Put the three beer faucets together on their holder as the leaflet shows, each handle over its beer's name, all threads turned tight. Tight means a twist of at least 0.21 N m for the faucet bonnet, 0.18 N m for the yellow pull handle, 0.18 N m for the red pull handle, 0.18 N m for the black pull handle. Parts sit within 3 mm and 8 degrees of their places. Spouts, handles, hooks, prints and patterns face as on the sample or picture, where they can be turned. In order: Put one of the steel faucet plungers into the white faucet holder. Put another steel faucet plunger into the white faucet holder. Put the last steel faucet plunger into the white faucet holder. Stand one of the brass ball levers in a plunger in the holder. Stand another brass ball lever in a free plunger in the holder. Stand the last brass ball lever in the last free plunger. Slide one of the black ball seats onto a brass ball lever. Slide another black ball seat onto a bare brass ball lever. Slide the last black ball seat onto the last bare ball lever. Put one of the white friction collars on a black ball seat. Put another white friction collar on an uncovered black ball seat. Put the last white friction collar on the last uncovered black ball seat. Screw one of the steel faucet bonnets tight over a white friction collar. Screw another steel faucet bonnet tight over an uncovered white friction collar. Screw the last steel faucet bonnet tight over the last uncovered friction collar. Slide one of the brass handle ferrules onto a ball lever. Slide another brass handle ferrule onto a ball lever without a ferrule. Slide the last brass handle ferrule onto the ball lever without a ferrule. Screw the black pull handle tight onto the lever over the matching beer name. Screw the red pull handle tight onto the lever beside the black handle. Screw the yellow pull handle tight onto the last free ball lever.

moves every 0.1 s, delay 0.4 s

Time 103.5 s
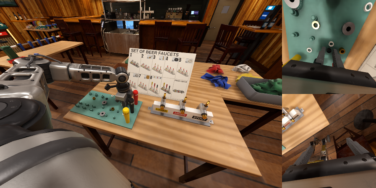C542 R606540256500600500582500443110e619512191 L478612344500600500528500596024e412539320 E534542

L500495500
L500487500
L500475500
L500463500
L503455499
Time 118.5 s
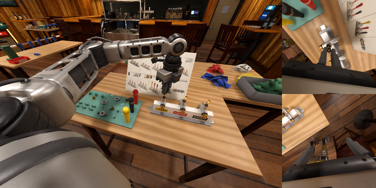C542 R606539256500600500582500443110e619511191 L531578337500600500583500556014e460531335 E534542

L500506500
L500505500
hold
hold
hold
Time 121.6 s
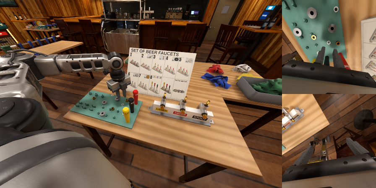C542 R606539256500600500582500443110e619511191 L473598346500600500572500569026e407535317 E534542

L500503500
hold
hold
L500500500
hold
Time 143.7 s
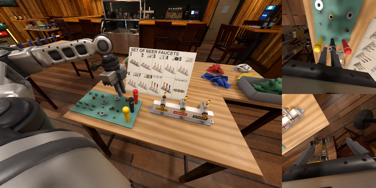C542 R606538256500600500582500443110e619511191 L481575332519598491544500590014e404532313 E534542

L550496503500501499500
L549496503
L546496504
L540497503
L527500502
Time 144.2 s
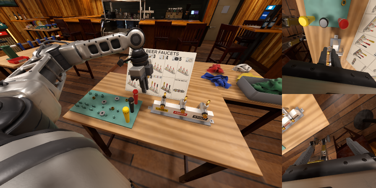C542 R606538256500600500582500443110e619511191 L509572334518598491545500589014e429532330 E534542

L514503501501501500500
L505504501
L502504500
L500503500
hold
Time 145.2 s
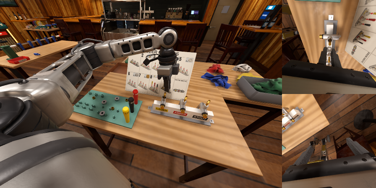C542 R606539256500600500582500443110e619511191 L533572336518598491547500588014e453532335 E534542

L500506500
L501511500
L501512500
L500509500
L500508500e499499500
L500509500
L500512500
L500516500
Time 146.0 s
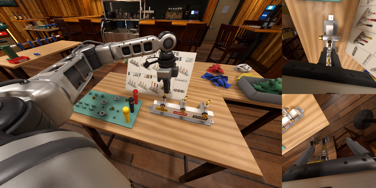C542 R606539256500600500582500443110e619511191 L533575336518598491547500588014e452534335 E534542

L500513500
L500509500
L500506500
L500504500
L500502500
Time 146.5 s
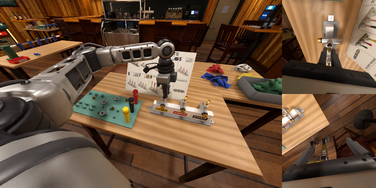C542 R606539256500600500582500443110e619511191 L533582336518598491547500588014e452536335 E534542

hold
hold
L500501500500500500511
hold
hold
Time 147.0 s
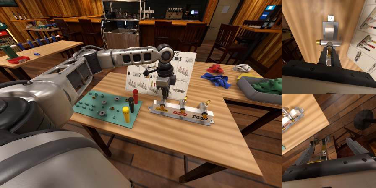C542 R606539256500600500582500443110e619511191 L533585336518598491547500588014e452537335 E534542

hold
L500498500
L500491500
L498483501500501500500
L490477505500505500500
L482475510500510501503
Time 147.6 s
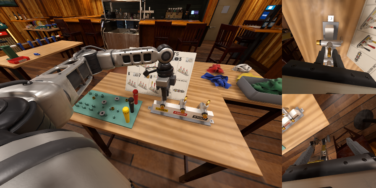C542 R606539256500600500582500443110e619511191 L533585336518598491547500588025e451537335 E534542

L475485514501515502500
L472497517502517502500
L470503518501518502500
L469504517501518502500
L469504517502518502500
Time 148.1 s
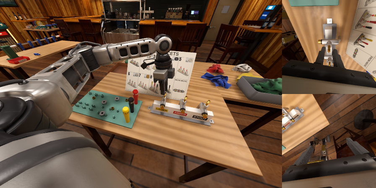C542 R606539256500600500582500443110e619511191 L529576338517598489553500585028e449534335 E534542

L470503518502518502504
L471504517502518502500e484496496
L470505515502518501500
L470506514503518501500
L471508513503518501503
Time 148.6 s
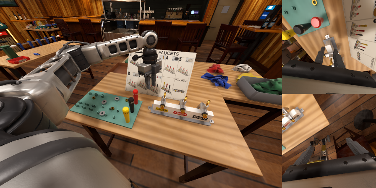C542 R606539256500600500582500443110e619511191 L511576348509599488581500559028e438534333 E534542

L472509511502518501500
L471510509502518501500
L471512507503518501500
L472514505503518500500
L473516502502518500500
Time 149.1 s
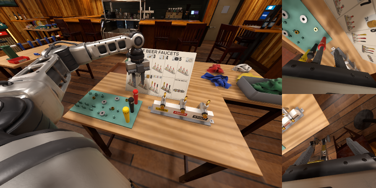C542 R606538256500600500582500443110e619511191 L496579356504599490595500532035e430533330 E534542

L473518500502518500504
L473519498503518500500
L473520497503518500500
L473521496502518500500
L474523496502517500500
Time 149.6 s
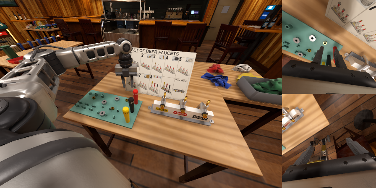C542 R606538256500600500582500443110e619511191 L481586359500600494600500498035e419535325 E534542

L479529497502514499500
L486532498501510499503
L493526499
L498516499500501500500
L500509500
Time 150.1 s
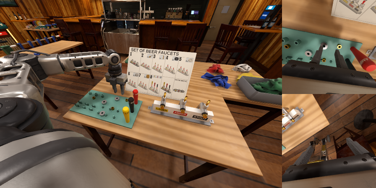C542 R606539256500600500582500443110e619511191 L466598358499600499593500465039e407535317 E534542

L500505500
hold
hold
L500500500
hold
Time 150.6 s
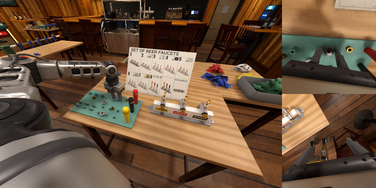C542 R606539256500600500582500443110e619511191 L462610357500600500590500456042e406537315 E534542

hold
L500500500500500500460
L500500500500500500460
L500500500500500500466
hold
L500496500
L500488500
L501475500
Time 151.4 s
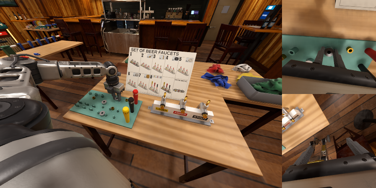C542 R606539256500600500582500443110e619511191 L462610357500600500590500456029e406537315 E534542

L502463500
L510458500500496500500
L523460500500491500500
L535466500500487500500e522495520
L542474501500483500500e529495523
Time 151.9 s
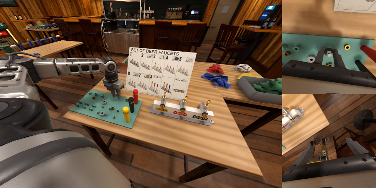C542 R606539256500600500582500443110e619511191 L462602357500600500590500456029e405536315 E534542

L544479500500482500500e533499523
L545481499500482500500e536500522
L546482498500482500500e537497520
L546484496500482500500
L545487494500482500500
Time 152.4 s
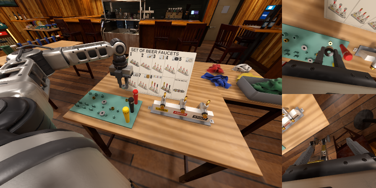C542 R606539256500600500582500443110e619511191 L478584357500600500597500477029e413533321 E534542

L545489491500482499500
L545490489501482499500
L545492487500482500500
L545494485500482500500
L545495483500482500500
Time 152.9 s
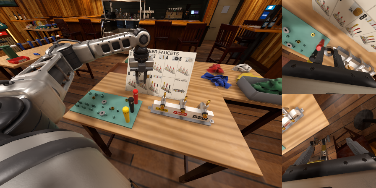C542 R606538256500600500582500443110e619511191 L503575355500600500599500512029e434532332 E534542

L544496482500482499500e541495500
L544498481501482499500e539494497
L545499480501482500500
L545499479500482500500
L545498479500482499500
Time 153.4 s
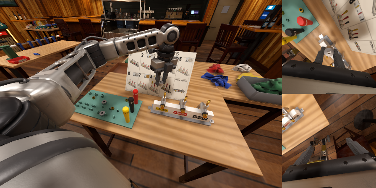C542 R606538256500600500582500443110e619511191 L528571346499600500590501544029e457531335 E534542

L544500479500482499500
L545500479500482500500
L545500479500482500500e544494477
L543500480500482499500e542493475
L539500482501484499500
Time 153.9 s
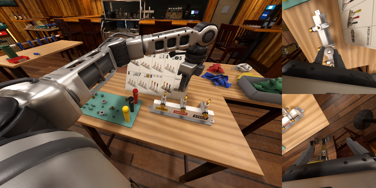C542 R606537256500600500582500443110e619511191 L553569335500600500569500572029e480527331 E534542

L530502486501488499500
L518504492500493500500
L508504497500497500500
L503504499
hold
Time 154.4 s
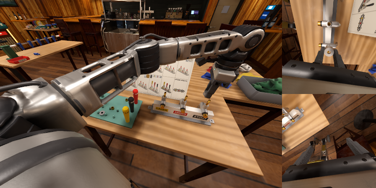C542 R606538256500600500582500443110e619511191 L576570324500600500543500590029e504526318 E534542

L500501500
L500501500
hold
hold
hold
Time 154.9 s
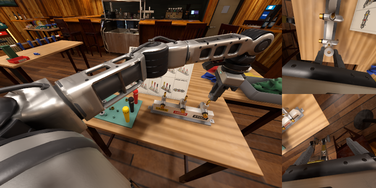C542 R606538256500600500582500443110e619511191 L580572323500600500538500592029e509526313 E534542

L500504500
L500509500
L500510500
L500508501
L500509501500499500500
L500511500
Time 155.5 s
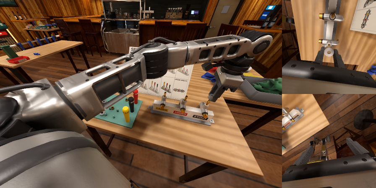C542 R606538256500600500582500443110e619511191 L580574323500600500539500592029e509527313 E534542

L500515500
L500517500
L500513500
L500509500
L500507500
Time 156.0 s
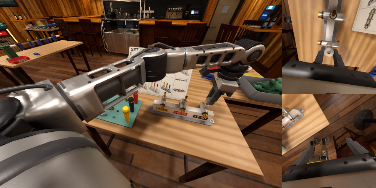C542 R606538256500600500582500443110e619511191 L580579323500600500538500593029e508530314 E534542

L500506500500504500500
L500507500500522500500
L499507500500542500500e499500502
L499505500500551500500e499499502
L500501500500553500500e500498500
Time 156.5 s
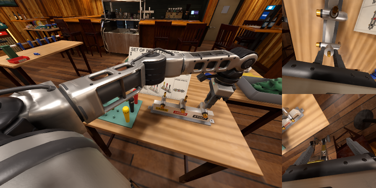C542 R606538256500600500582500443110e619511191 L580584323500600500538500592029e508533314 E534542

L500501500500553500500
L500501500500553500500
L500501500500553500500
L500501500500552500500
L500501500500552500500e499497501
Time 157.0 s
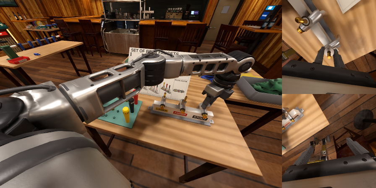C542 R606539256500600500582500443110e619511191 L580587323500600500594500535029e508534314 E534542

L500501500500553500500
L500501500500553500500
L500501500500553500500
L500501500500553500500
L500501500500552500500e501498500
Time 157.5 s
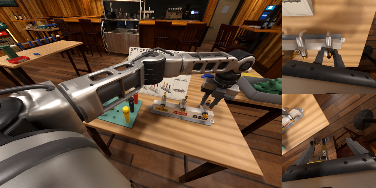C542 R606538256500600500582500443110e619511191 L579586323500600500580500440029e508533315 E534542

L501501500500552500500
L501501500500553500500
L501501500500553500500
L500501500500553500500e499498501
L500501500500553500500
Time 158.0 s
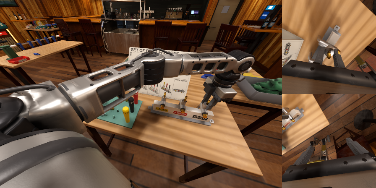C542 R606539256500600500582500443110e619512191 L579587323500600500494500400029e508534315 E534542

L500501500500552500500
L501501500500552500500
L500501500500553500500
L500501500500553500500e501498500
L500501500500553500500
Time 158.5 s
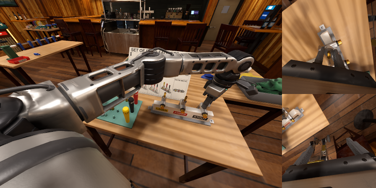C542 R606539256500600500582500443110e619511191 L579587323500600500413500452029e508533315 E534542

L500501500500553500500
L500501500500552500500
L500501500500552500500
L500501500500549500500e501498500
L500501500500531500500
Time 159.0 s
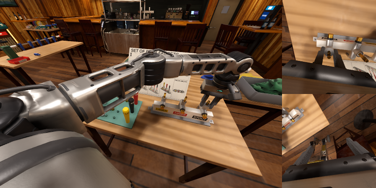C542 R606539256500600500582500443110e619511191 L580587323500600500412500547029e508533315 E534542

L500501500500511500500
hold
hold
L500501500500500500510
hold
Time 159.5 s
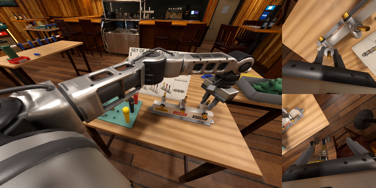C542 R606539256500600500582500443110e619511191 L580587323500600500469500595029e508533314 E534542

hold
hold
L500499500500487500500
L500499500500465500500
L500500499500450500500
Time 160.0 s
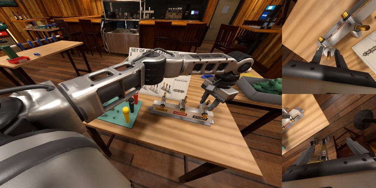C542 R606539256500600500582500443110e619511191 L580587323500600500470500595039e508533314 E534542

L500500499500446500500e500497501
L500500500500445500500
L500499501500445500500
L500499500500445500500
L500500500500445500500
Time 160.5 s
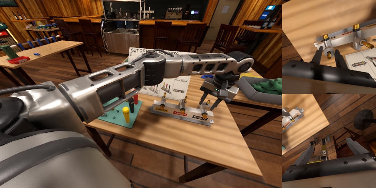C542 R606539256500600500582500443110e619511191 L580587322500600500425500566039e508533314 E534542

L500500500500445500500
L500500500500445500500e500499500
L500501500500445500500
L500501500500445500500
L500500500500445500500e500498500
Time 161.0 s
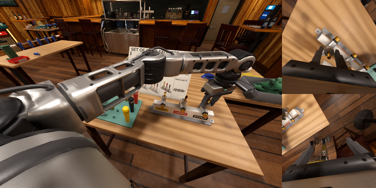C542 R606538256500600500582500443110e619511191 L580586323500600500405500468039e508532315 E534542

L500499500500445500500
L500499500500446500500
L500500500499446500500
L500501499499445500500
L500501500500445500500e500500500
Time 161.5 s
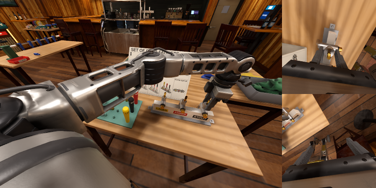C542 R606538256500600500582500443110e619511191 L580586323500600501480501402039e508533314 E534542

L500500500500445500500
L500499500500445500500
L500500500500445500500e500499500
L500500500500445500500
L500500500500445500500
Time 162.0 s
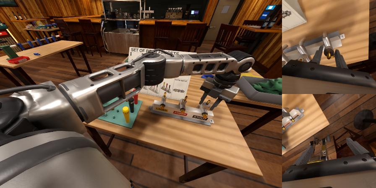C542 R606539256500600500582500443110e619511191 L580587323500600500574500433039e508534314 E534542

L500501500500445500500
L500500500500458500500
L500499500500480500500
hold
L500500500
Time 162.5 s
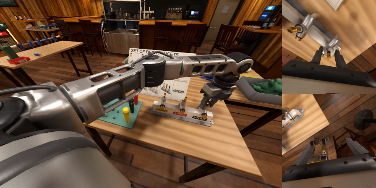C542 R606540256500600500582500443110e619512191 L580588323500600500595500531039e508535314 E534542

L500500500500500500461
hold
hold
hold
L500500500501512500500e500497501
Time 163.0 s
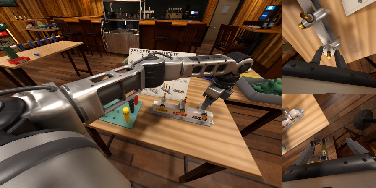C542 R606540256500600500582500443110e619512191 L580588323500600500583500556039e508536314 E534542

L500500500501532500500
L500500500500546500500
L500500500500550500500
L500500500500551500500e501497500
L500500500500551500500
L500500500500551500500
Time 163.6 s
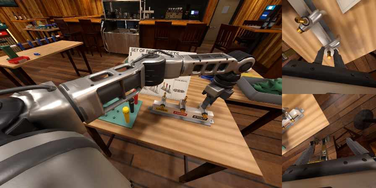C542 R606539256500600500582500443110e619511191 L580587323500600500593500536029e508534314 E534542

L501500500500551500500
L501500500500551500500
L501500500500551500500e501497500
L501500500500551500500
L501500500500550500500
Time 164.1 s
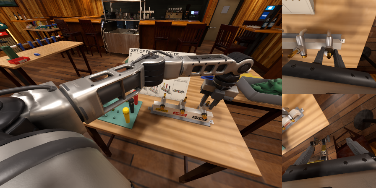C542 R606540256500600500582500443110e619512191 L579588323500600500583500444029e508535314 E534542

L501500500500550500500
L501500500500551500500
L501500500500551500500e500496500
L501500500500551500500
L501500499500551500500
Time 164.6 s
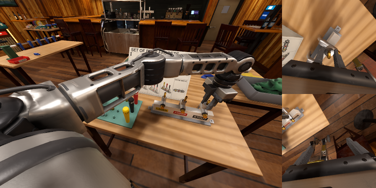C542 R606538256500600500582500443110e619511191 L579587323500600500502500400029e508533315 E534542

L501500499500551500500
L501500499500551500500
L501500499500551500500
L500500499500551500500e502497500
L500500499500551500500
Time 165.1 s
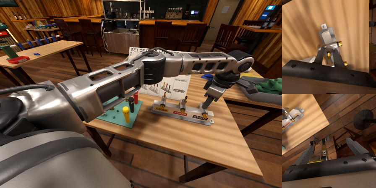C542 R606538256500600500582500443110e619511191 L579587323500600500414500449029e508533315 E534542

L500500499500551500500
L500500499500551500500
L500500499500551500500
L500500499500551500500
L500500499500539500500e501497500
